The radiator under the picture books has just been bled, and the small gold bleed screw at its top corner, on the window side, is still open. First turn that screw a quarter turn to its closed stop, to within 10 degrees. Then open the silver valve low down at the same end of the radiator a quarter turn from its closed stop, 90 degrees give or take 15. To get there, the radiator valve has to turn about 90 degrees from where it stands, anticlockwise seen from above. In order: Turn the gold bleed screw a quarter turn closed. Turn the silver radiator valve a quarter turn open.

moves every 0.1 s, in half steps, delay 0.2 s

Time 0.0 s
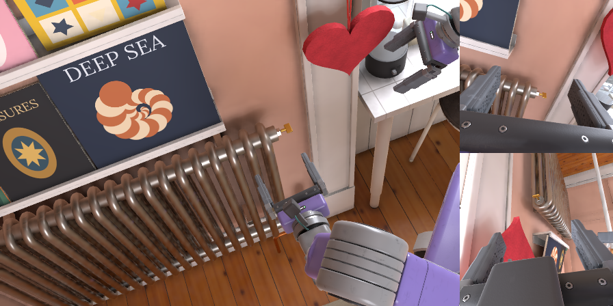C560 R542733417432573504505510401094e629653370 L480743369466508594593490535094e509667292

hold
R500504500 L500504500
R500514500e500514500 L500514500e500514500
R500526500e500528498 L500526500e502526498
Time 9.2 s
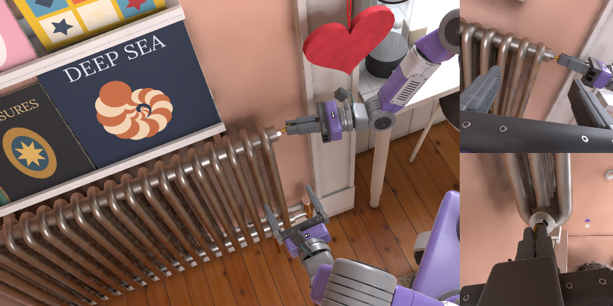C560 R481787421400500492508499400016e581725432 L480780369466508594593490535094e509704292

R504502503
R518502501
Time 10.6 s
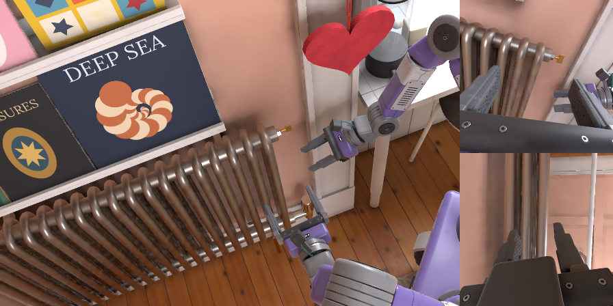C560 R492831414423560480540521411048e571729430 L480780369466508594593490535094e509705292

R505618495528468464506e458570509
R502614498530466466500e455574505
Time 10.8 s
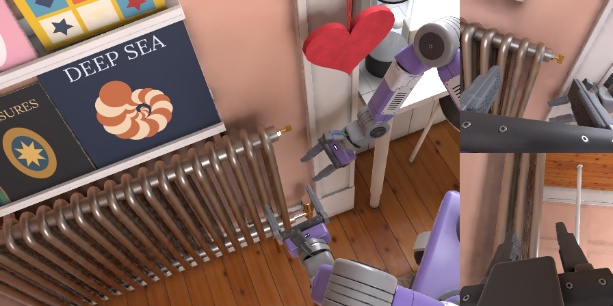C560 R492840413432570479550522416054e565734430 L480780369466508594593490535094e509704292

R500610502532466469500
R495604507533466471500
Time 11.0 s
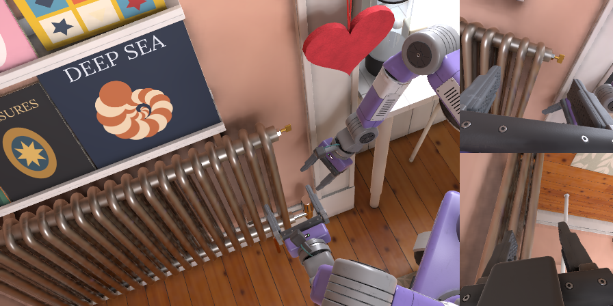C560 R493854413445581479563524426060e560743431 L480780369466508594593490535094e509705292

R492600511537468474500
R491592515539470474500
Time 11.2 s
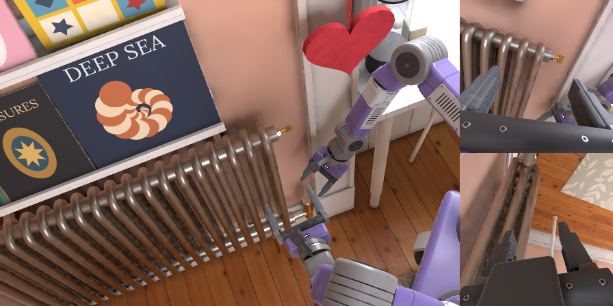C560 R492866413457589482575524438060e553751428 L480780369466508594593490535094e509704292

R487580516538470476500
R489568516534474477500
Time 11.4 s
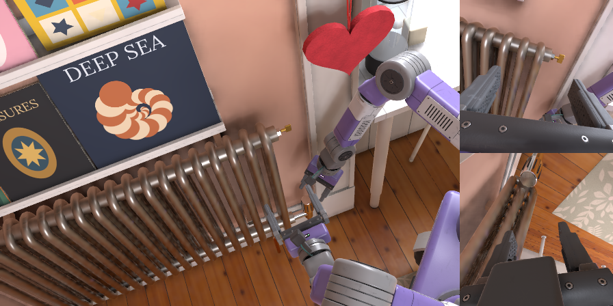C560 R492877414468594490584524452060e542756420 L480780369466508594593490535094e509704292

R489554514532480481500
R490538511524486488500
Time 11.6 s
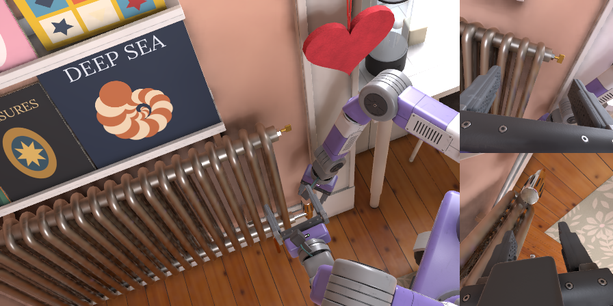C560 R491886416477597501591521465060e536763414 L480780369466508594593490535094e509704292

R493524507517490493500
R497512506509494495500
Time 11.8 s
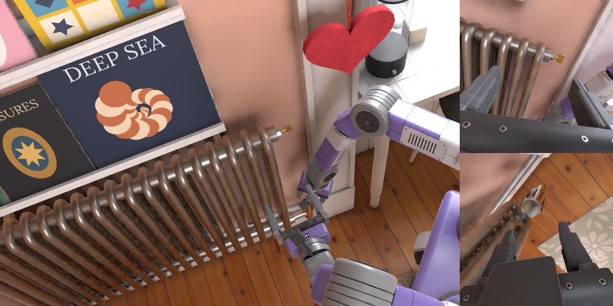C560 R490891417484598510595518474060e531767408 L480780369466508594593490535094e509704292

hold
hold
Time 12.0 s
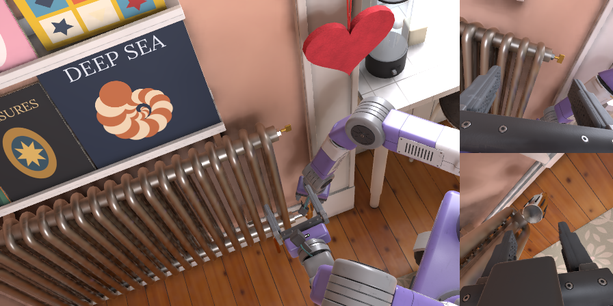C560 R489893418486598515596517478060e530769406 L480780369466508594593490535094e509704292

R500500498
R500502500502500500497
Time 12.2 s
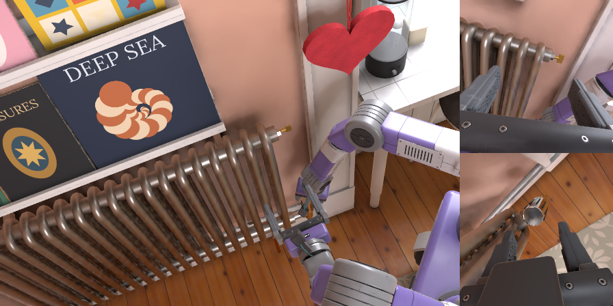C560 R489894418486598515596517478060e530769406 L480780369466508594593490535094e509704292

R499518506e505522507
R496536513e513544516
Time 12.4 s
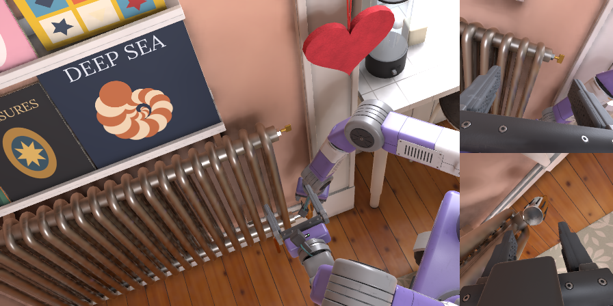C560 R489894418486598515596517478060e530769405 L480780369466508594593490535094e509705292

R493552519500502500500
R491556515500502500497
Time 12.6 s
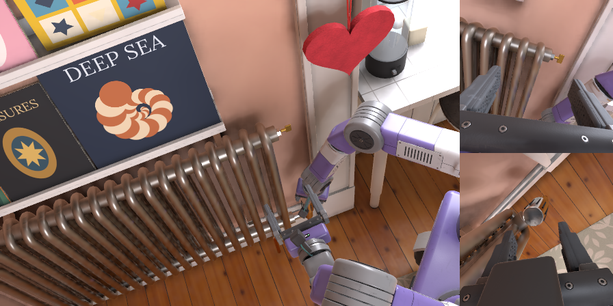C560 R489898420486598516596517478057e531774407 L480780369466508594593490535094e509705292

R492550511
R494540509
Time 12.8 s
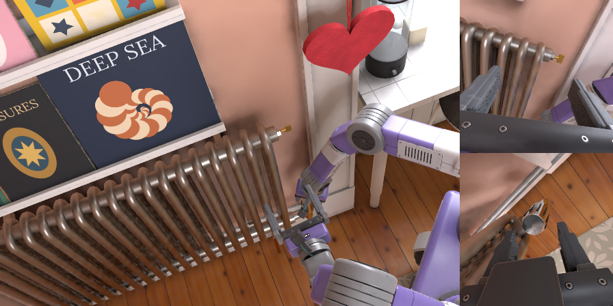C560 R488904421487598516596517477054e533782408 L480780369466508594593490535094e509705292

R495530505
R497520504
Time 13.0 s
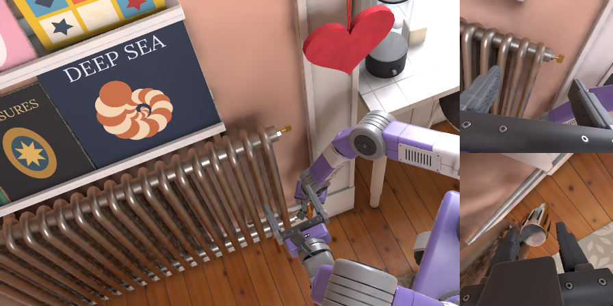C560 R487908422487598516596517477054e535788408 L480780369466508594593490535094e509705292

hold
hold
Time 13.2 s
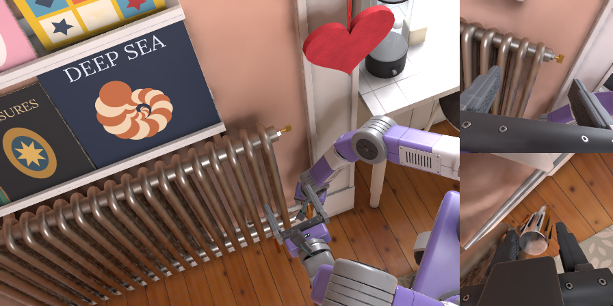C560 R487911422487598516596517477054e535791407 L480780369466508594593490535094e509705292

R500500500500500500460
R500500500500500500460
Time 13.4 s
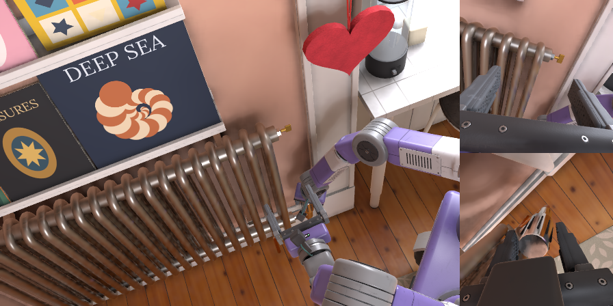C560 R487911423486598516596517477054e536791407 L480780369466508594593490535094e509705292

R500500500500500500460
hold
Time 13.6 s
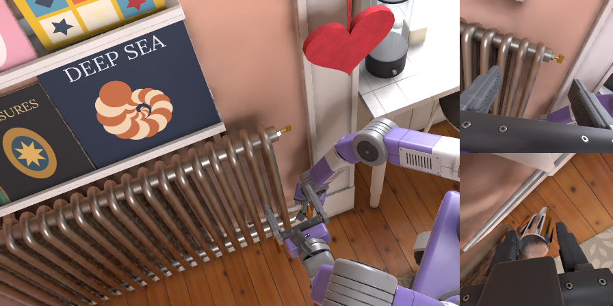C560 R487911423486598516596517477054e536791407 L480780369466508594593490535094e509705292

R500500500500500500460
R500500500500500502490
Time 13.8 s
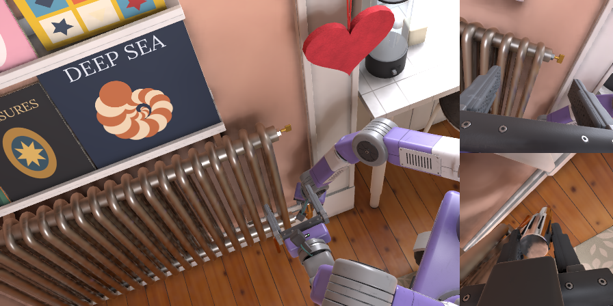C560 R487911423487598516596517478041e536791407 L479780369466508594593490535094e509705292

R500502500500500502490
R500502500500500502490
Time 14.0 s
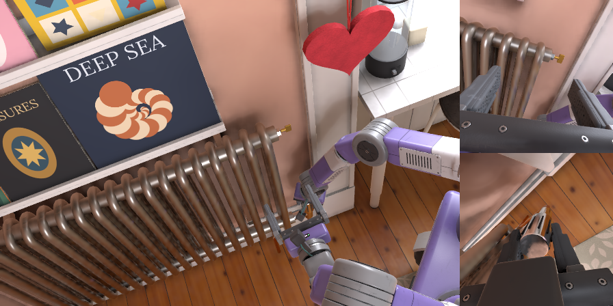C560 R487911423487598516596516478041e536791407 L480780369466508594593490535094e509705292

hold
hold
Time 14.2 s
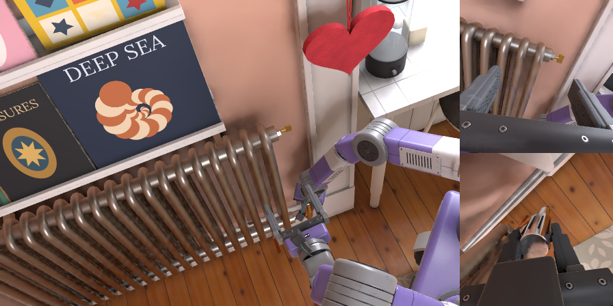C560 R487911423488598515596516478041e536791407 L480780369466508594593490535094e509705292

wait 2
R500502500504488503500
R500502500508474501500
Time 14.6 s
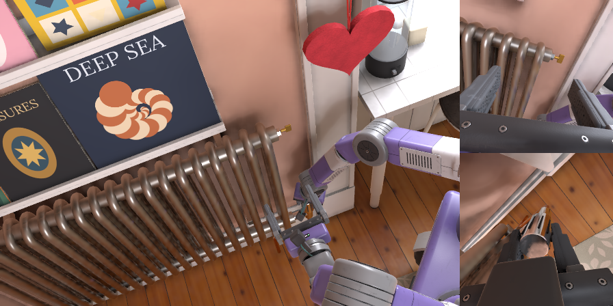C560 R487911423488598515597516479041e536791407 L480780369466508594593490535094e509705292

R500502500510458500500
R500502500512446500500
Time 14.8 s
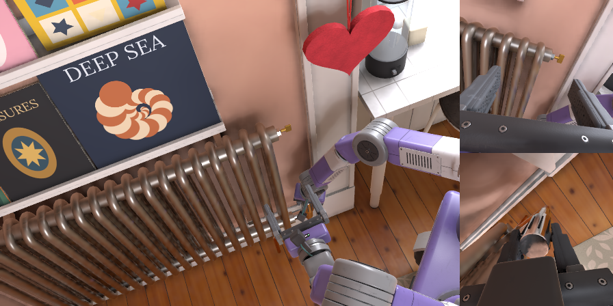C560 R487911423487598516598515487041e535791407 L480780369466508594593490535094e509705292

R498502500514442498500
R498502500514442498500
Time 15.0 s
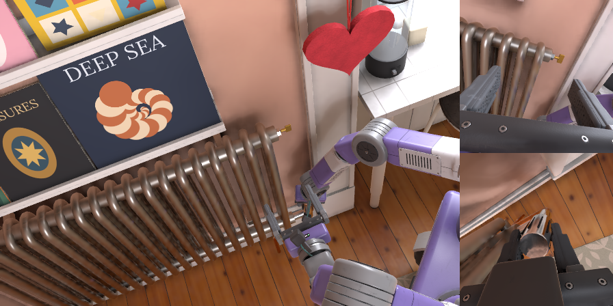C560 R487911423485597518599514508041e535790407 L480780369466508594593490535094e509705292

R498502500512440500500e493492493
R498502500510440500500
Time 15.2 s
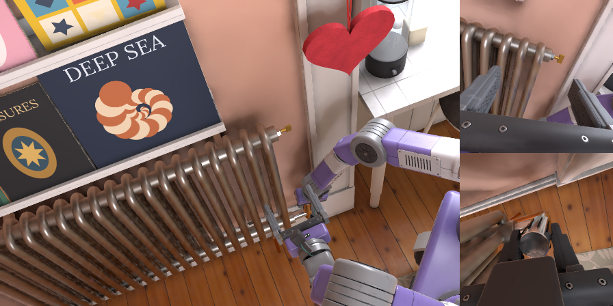C560 R487911423482596520593511535040e534789405 L480780369466508594593490535094e509705292

R498502498511442498500
R498502498509440497500
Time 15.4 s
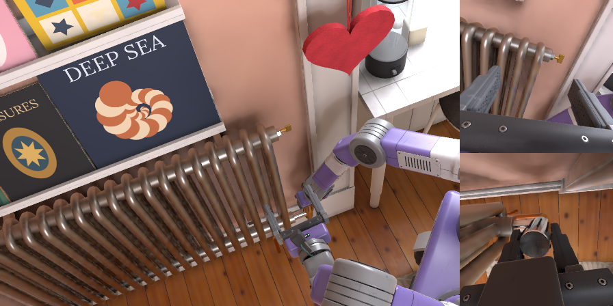C560 R487911423479596519586509551039e533788405 L480780369466508594593490535094e509704292

R498502498506440499490
R498502498506442499500
